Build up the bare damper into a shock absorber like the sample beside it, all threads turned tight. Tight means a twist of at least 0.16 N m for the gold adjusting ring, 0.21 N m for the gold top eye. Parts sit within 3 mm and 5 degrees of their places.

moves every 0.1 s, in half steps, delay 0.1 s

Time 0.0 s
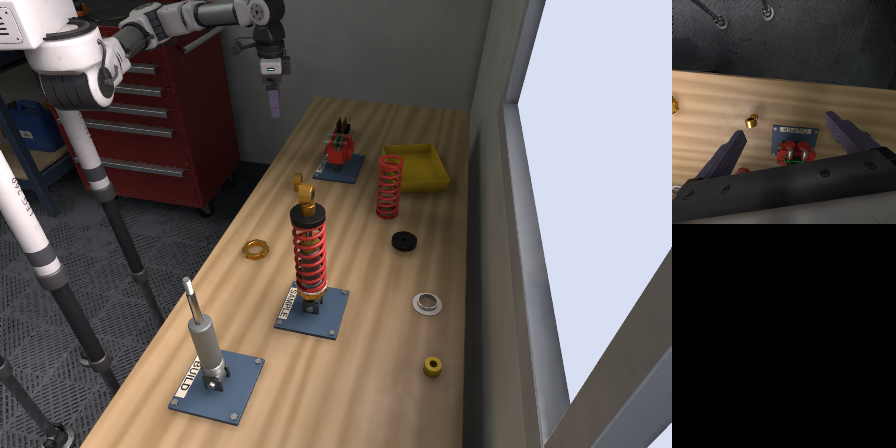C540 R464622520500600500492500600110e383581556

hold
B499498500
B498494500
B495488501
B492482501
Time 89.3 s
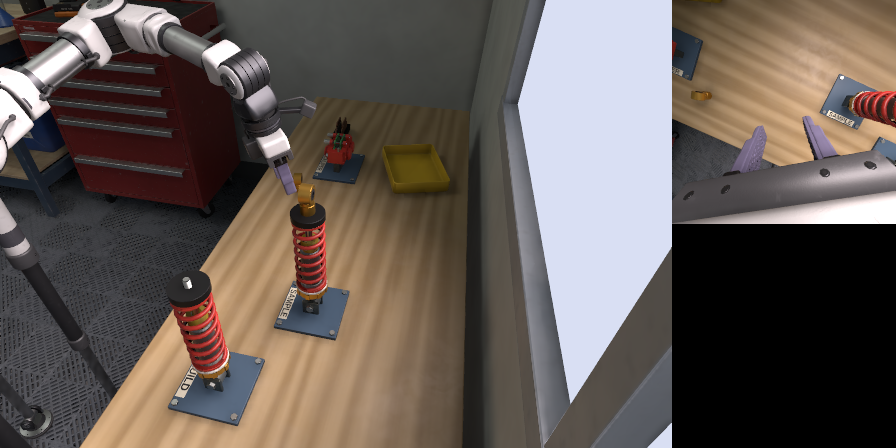C540 R479624435520598509544500410051e392562481

R498558612492440510500
R498560612492440510500
R498560610491440507500
R497558607491442507500
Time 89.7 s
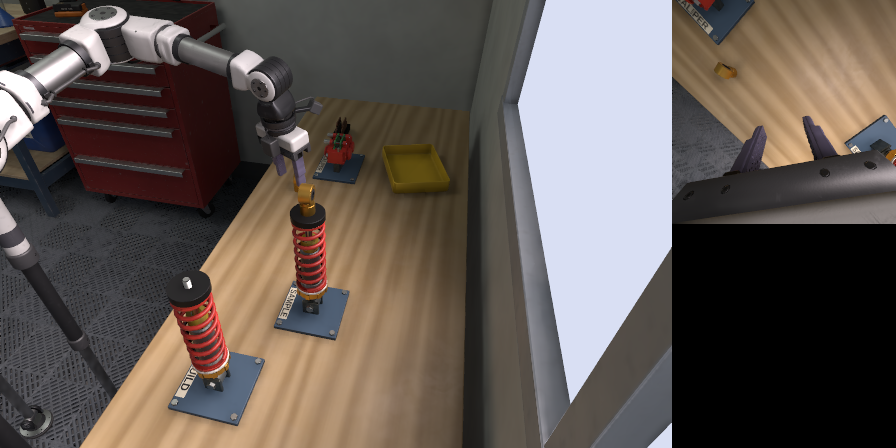C540 R479636458508599510577500436051e389568484

R498556606490442505500
R499552597490446503500
R500544583491454501500
R500534564493466502500
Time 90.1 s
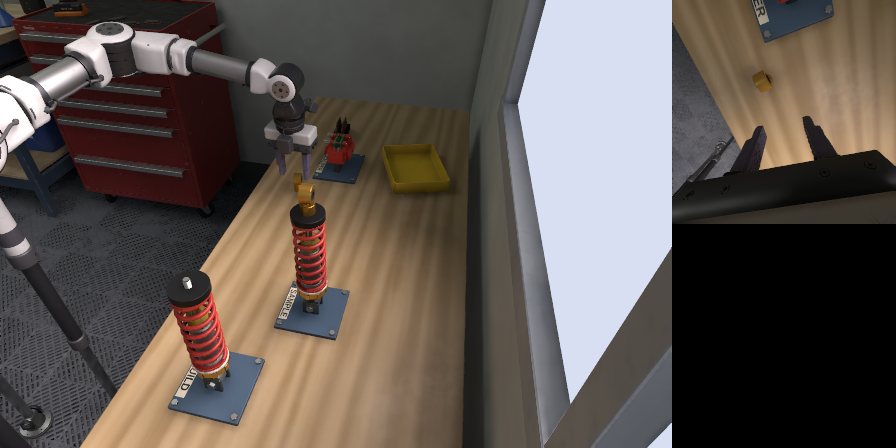C540 R478649481501600503597500476051e388578486

R501522543496476501500
R502514524498486499500
R500506511500494500500
hold
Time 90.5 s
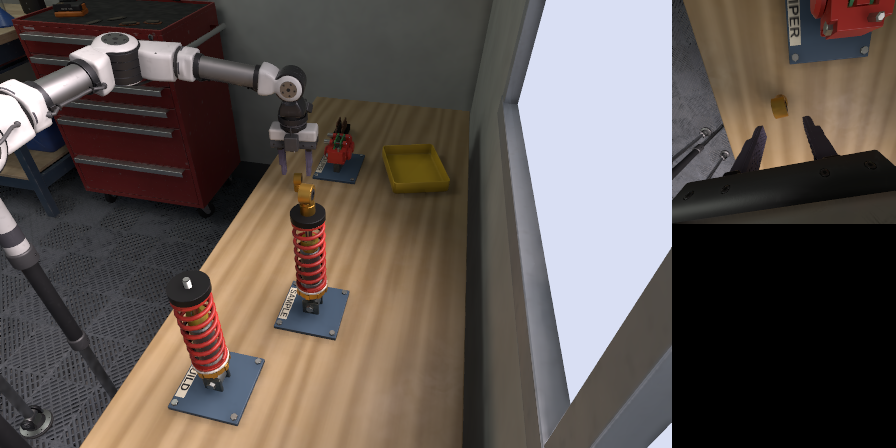C540 R478653489500600500600500490051e388580486

hold
hold
hold
R502504507500500500489
R501512515500498500500
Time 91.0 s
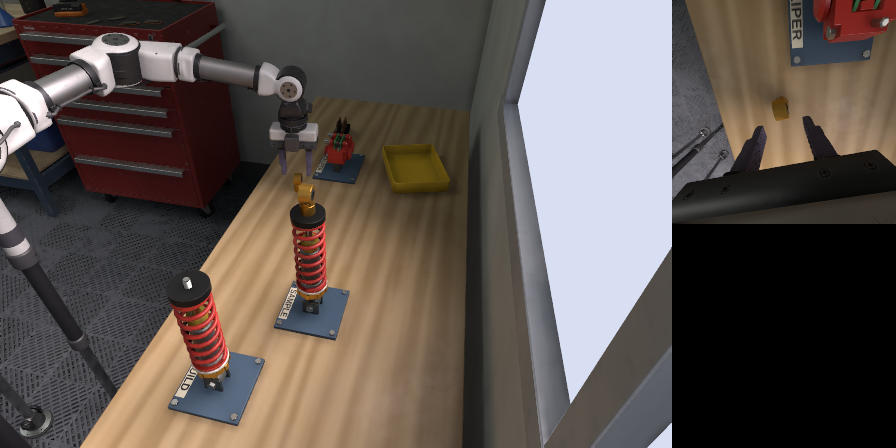C540 R478653490500600500600500491051e388580486

R501526520
R502536518
R501540509
R501538504
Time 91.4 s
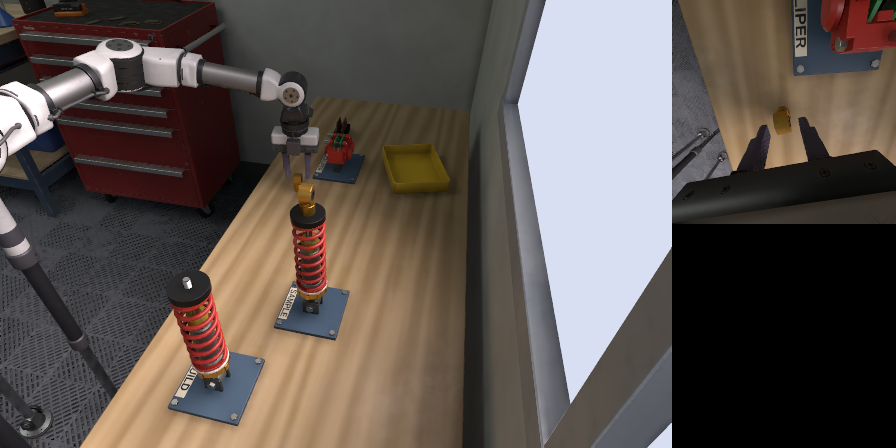C540 R478659493500600500600500492040e389583486

R500528500
R500516500
R500506500
hold
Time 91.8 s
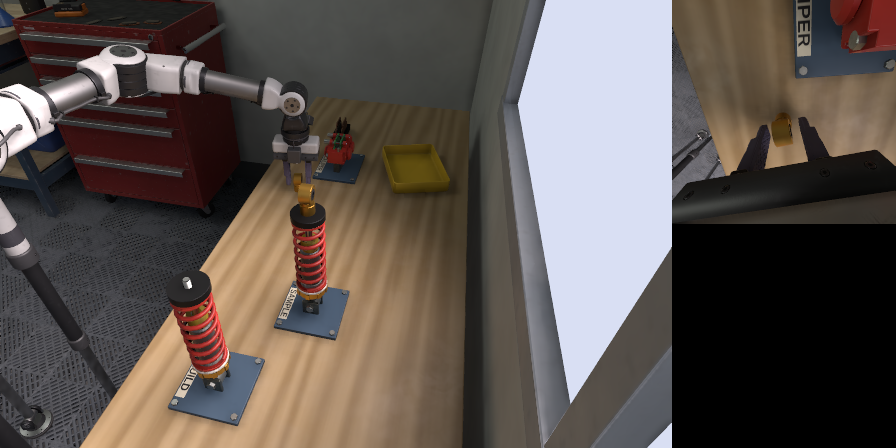C540 R478664493500600500600500492040e390586486

hold
R500498500500500500460
hold
hold
hold
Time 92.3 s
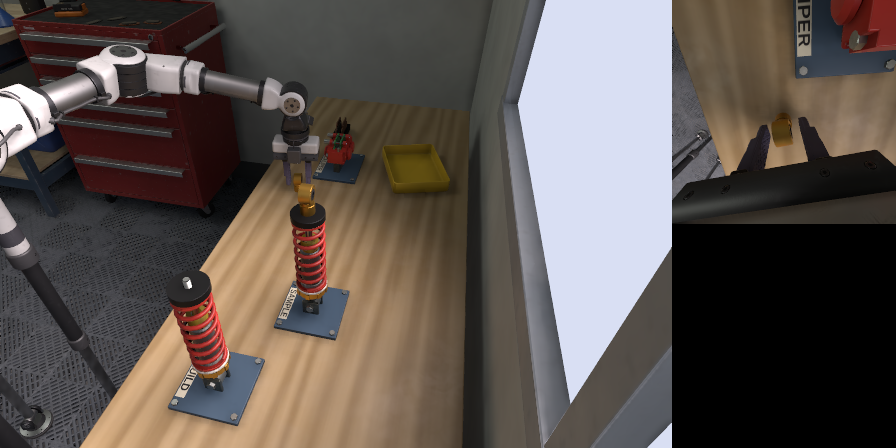C540 R478664493500600500600500492040e390586486

hold
hold
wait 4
R500494500
R499484496
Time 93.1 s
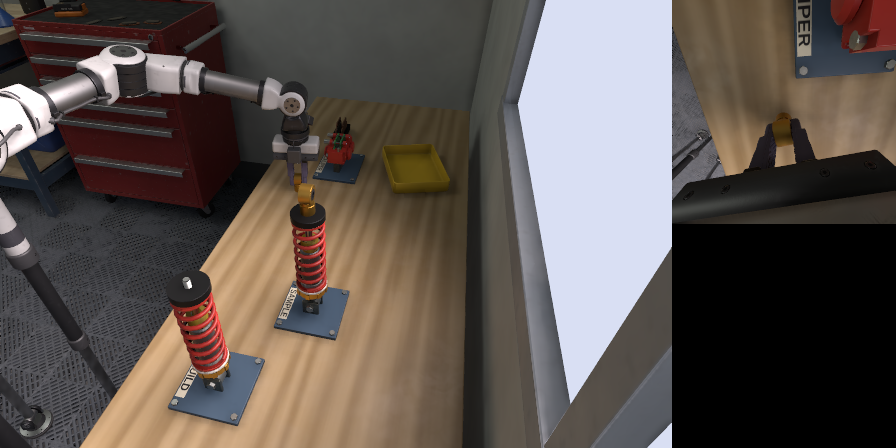C540 R478664493500600500600500492021e390586486

R497472486500506500500
R493464472500512500500e485484505
R489456454500520500500
R487450438500528500500
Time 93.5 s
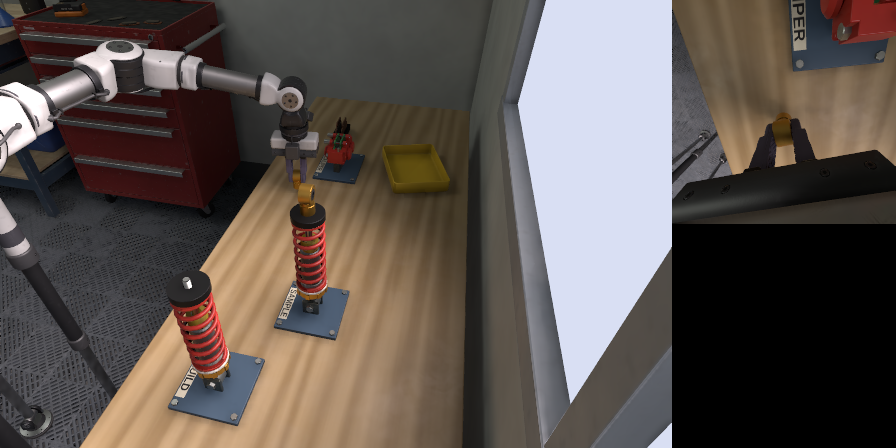C540 R478659490500600500599500488021e389584486

R484448420500536500500
R482450408500540500500
R480450403497544501500
R479452401497544501500
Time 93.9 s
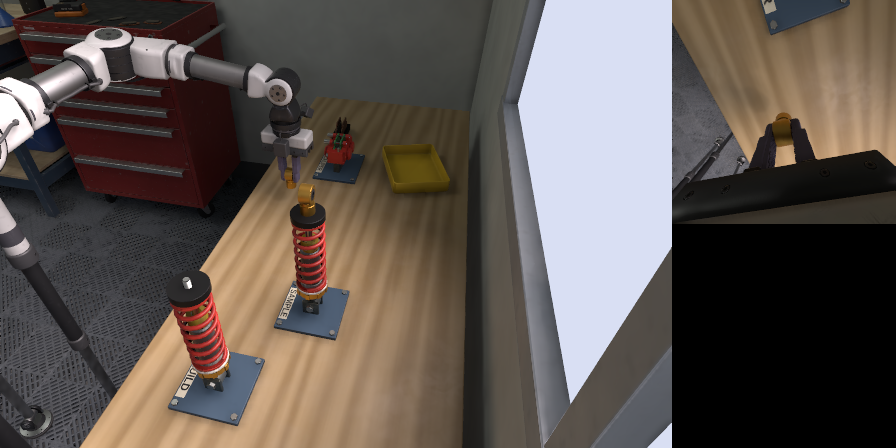C540 R474648473501600501593500462021e385576487

R481452401497544501500
R481452401499544502500
R481452401499546502500
R479452401500546500500
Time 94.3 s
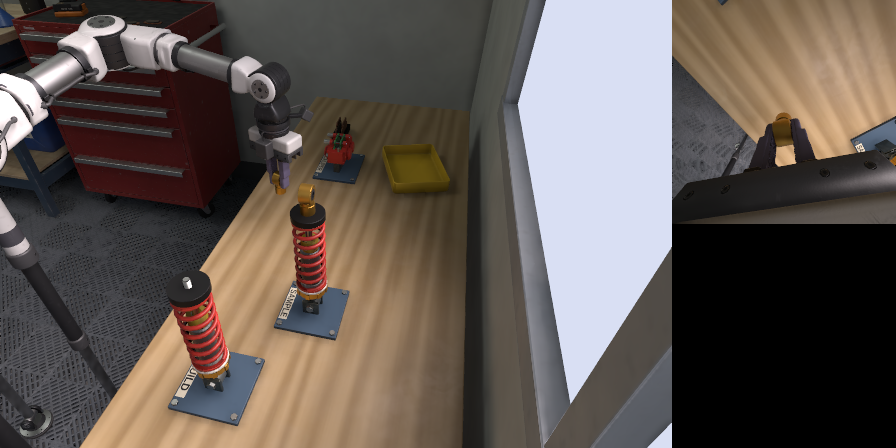C540 R471639456500600500579500438021e386571486

R478452403500546500500
R478452403500546500500e524484485
R480454403497546501500
R480454403497544501500
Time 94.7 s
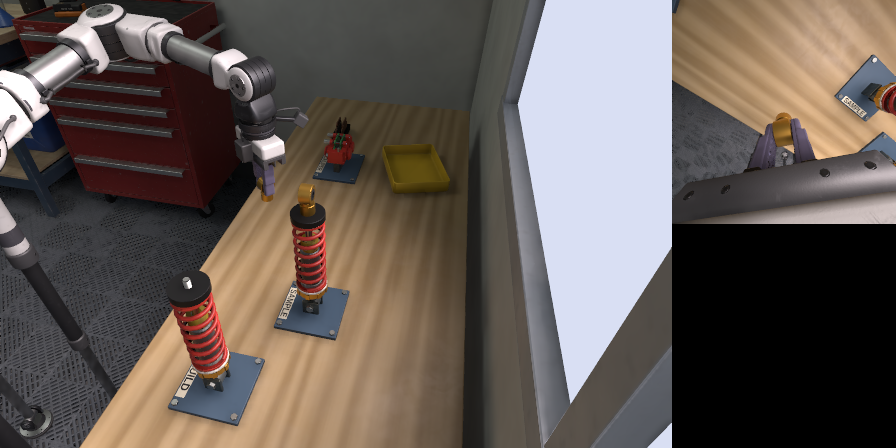C540 R466629436500600501555500416021e390566484

R480452403499544502500
R480452403500546500500
R480452403500546500500
R478452403500544500500
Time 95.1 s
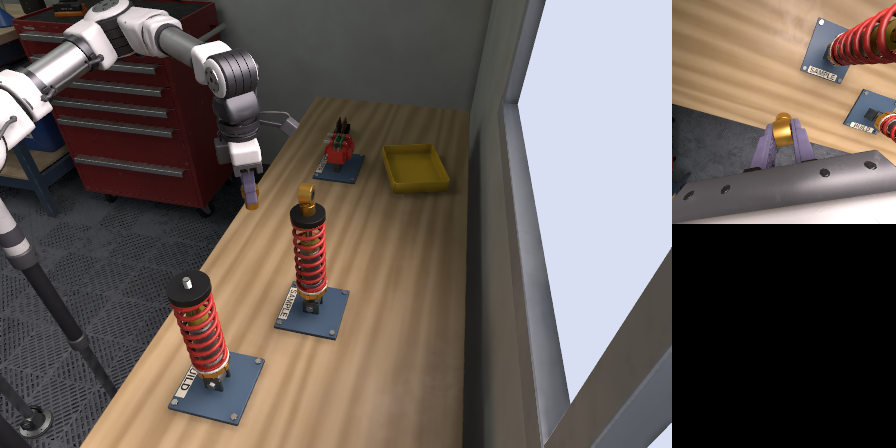C540 R462620416500600500525500403021e397562479

R478452403500544500500
R481454401497546501500
R481458401497548501500
R481460401500548500500
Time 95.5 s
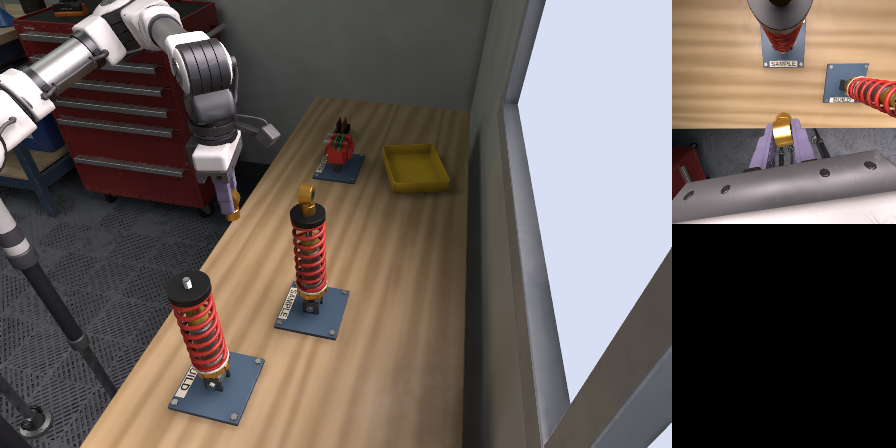C540 R458610396500600500494500400021e407557471

R479462401500550500500
R481464401500550500500
R482468404500550500500
R483472407500548500500
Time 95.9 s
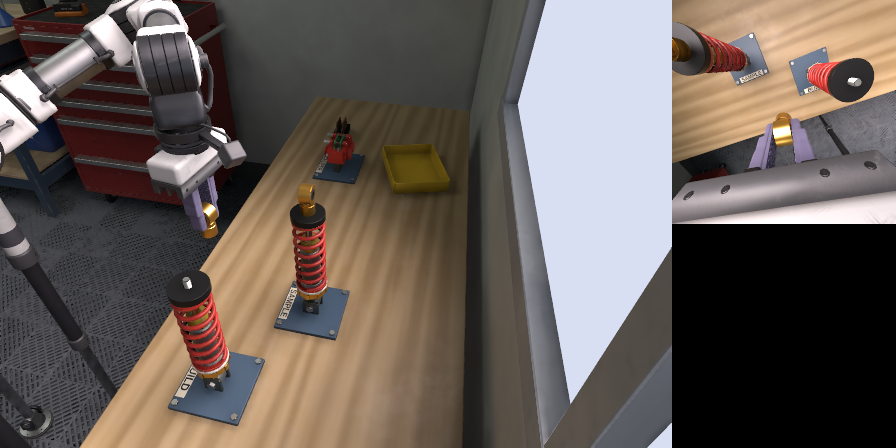C540 R454602376500600500460500408021e418554459

R483478419499542502500
R485482435497534501500
R491486454498524499500
R494490470500516500500
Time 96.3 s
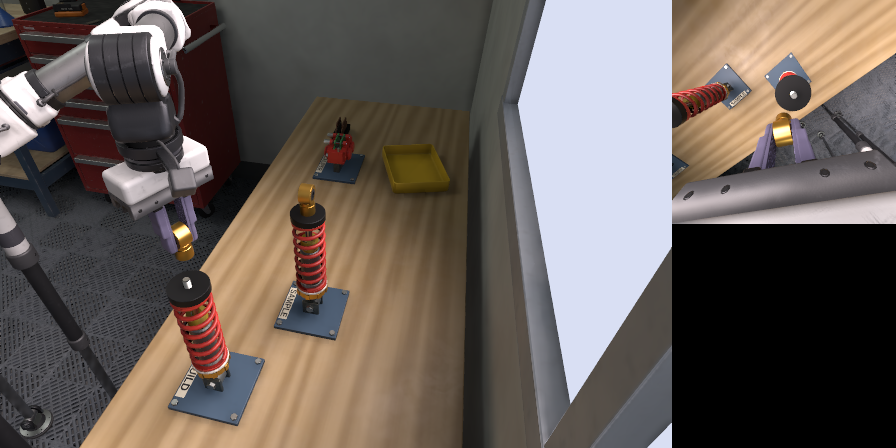C540 R450597358500600500433500426021e427552444

R497496486500508500500
hold
hold
hold
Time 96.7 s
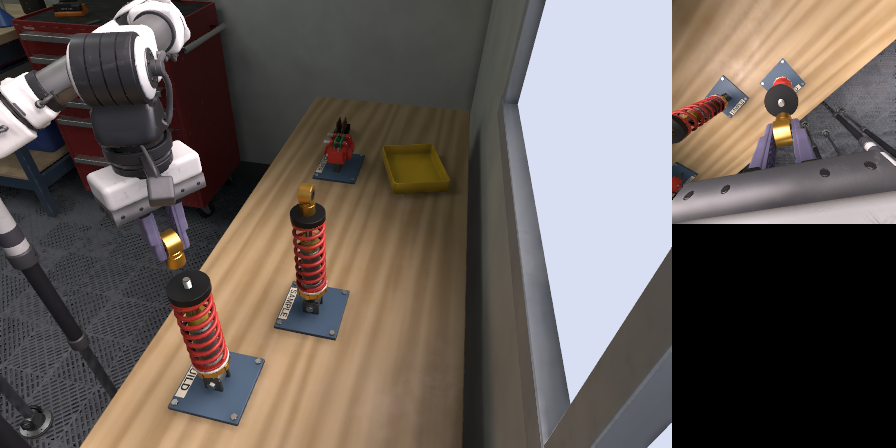C540 R449596355500600500429500430021e428552442

hold
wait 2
R503500499
R505502493
R507504492
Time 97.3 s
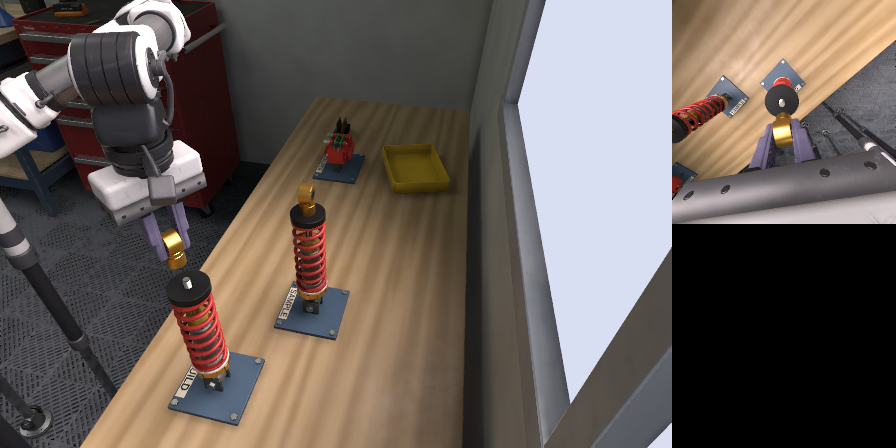C540 R450596355500600500429500430021e428552442

R507504492
R507504492
R507504492
R508504490
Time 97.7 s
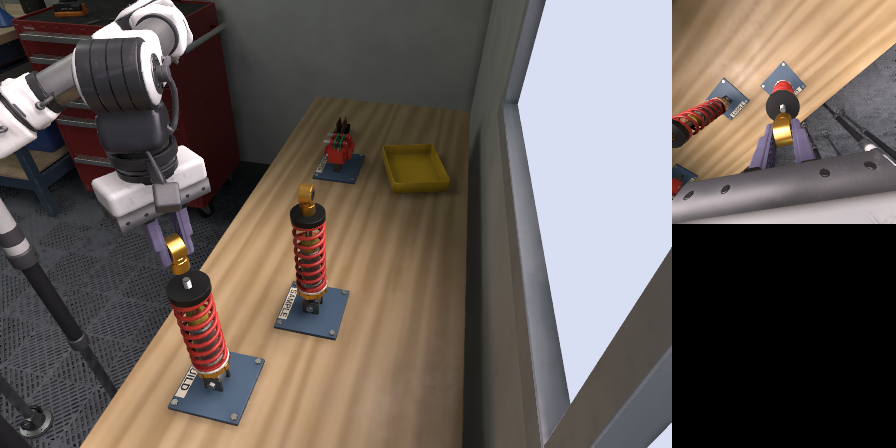C540 R451597354500600500429500430021e429552441

R508504490
R505504491
R504506495501500498500
R503508497
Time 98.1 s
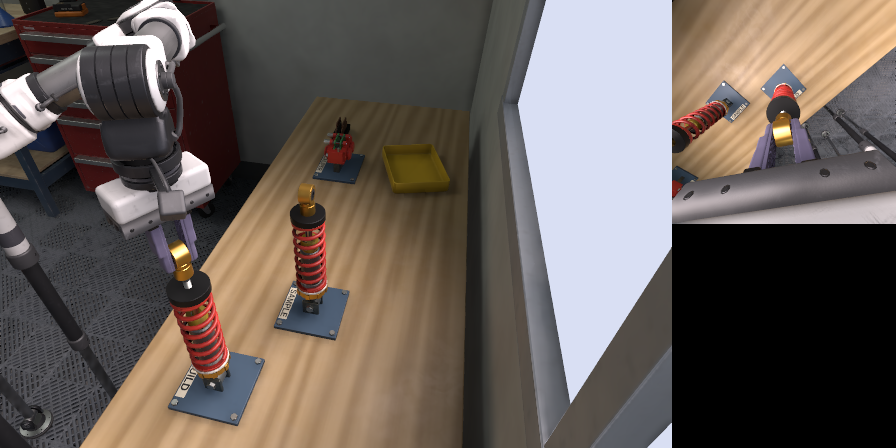C540 R452598352500600500429500430021e430553439

R503510499
R500512500
R500512500
R500512500
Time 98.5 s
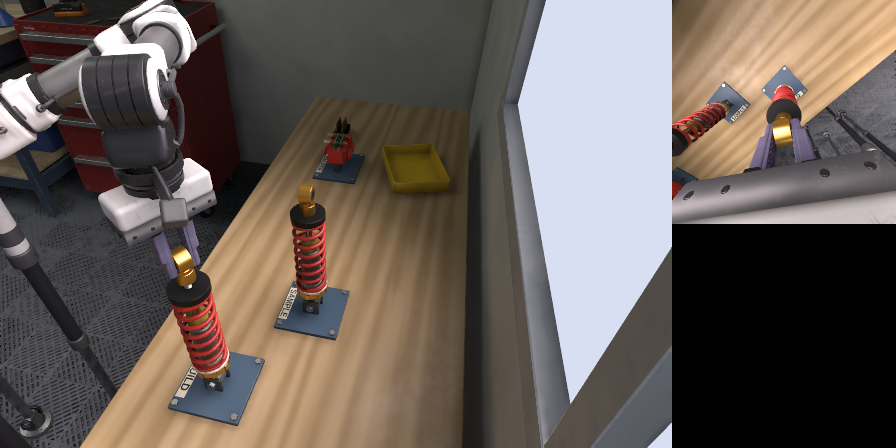C540 R453600351500600500429500430021e431553438

R500512500
R500512500
R500514500
R500500500
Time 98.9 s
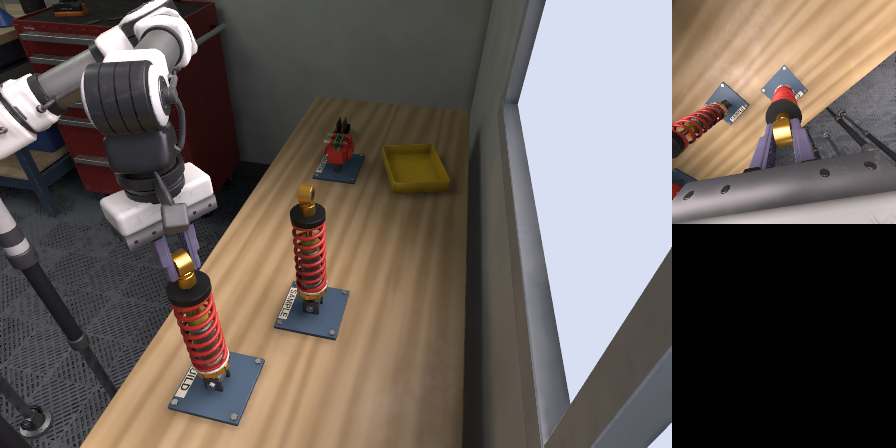C540 R453602352501600500429500430021e431554439

hold
hold
hold
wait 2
R500498500500530500500
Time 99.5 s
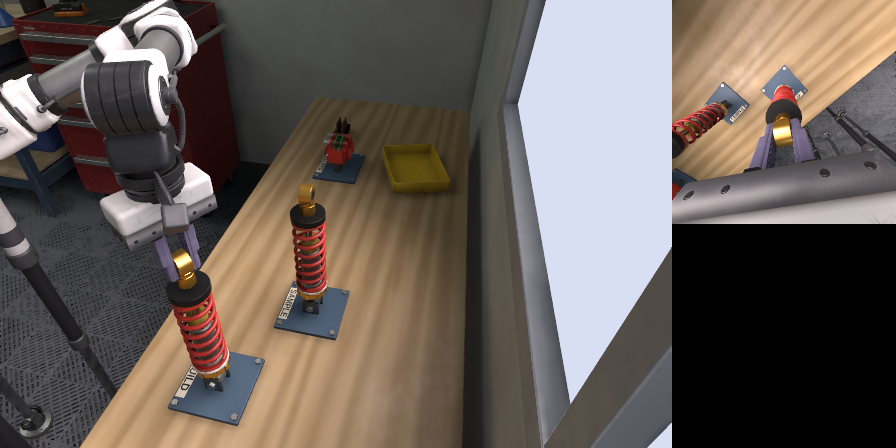C540 R453602352500600500429500430021e431554439

R500498500500554500500
R500496500500544500500
R500496500500518500500
hold
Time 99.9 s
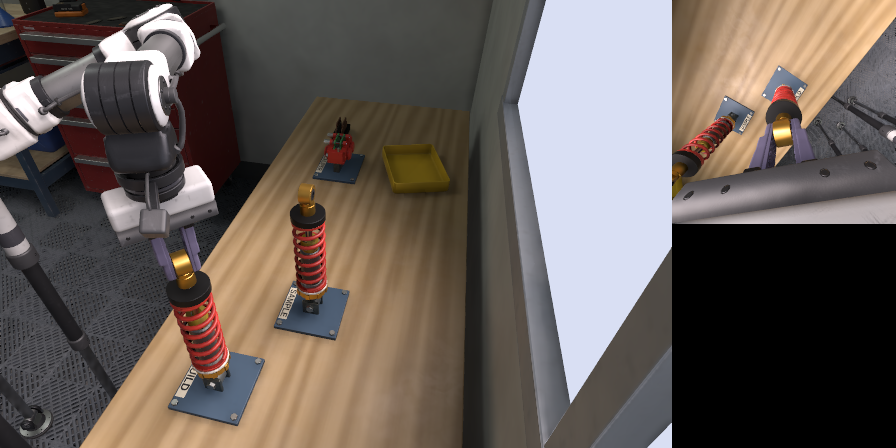C540 R453602352500600500414500449021e432556439

hold
R500500500
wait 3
R500500500500500500513
hold
hold
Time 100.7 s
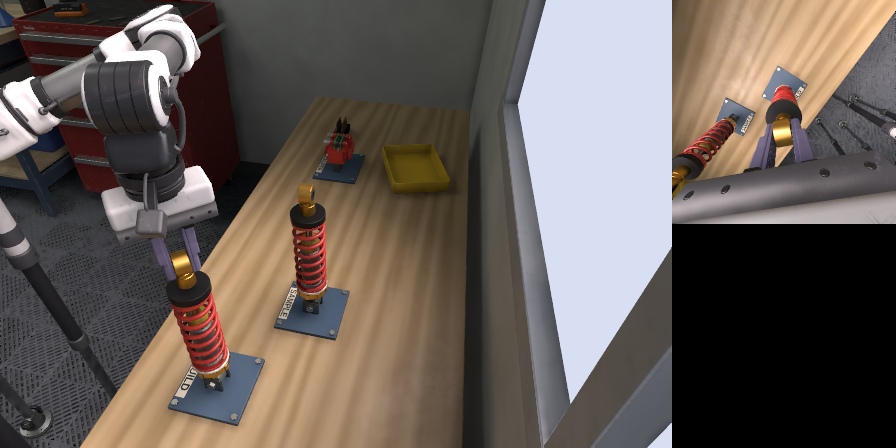C540 R453602352501600500413500450021e432556439

hold
R500498500500500500516
R500490500
R500480500
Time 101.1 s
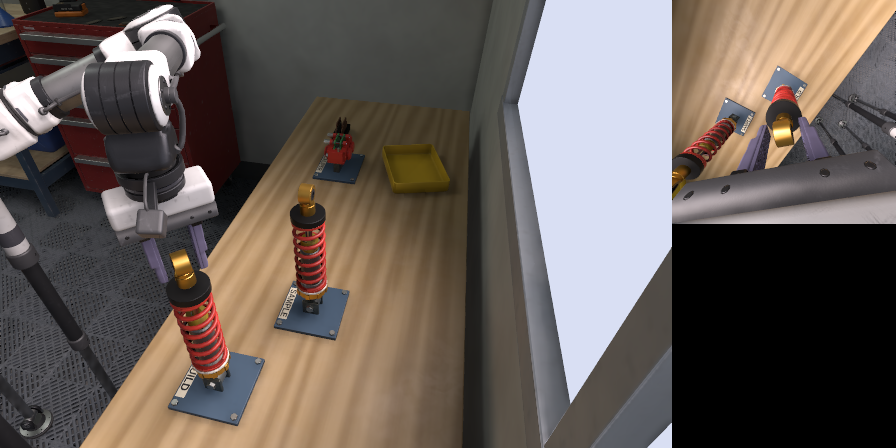C540 R453601352500600500413500450050e432556439

R506482502
R514492509
R509500527500494500500
R500500547500488500500
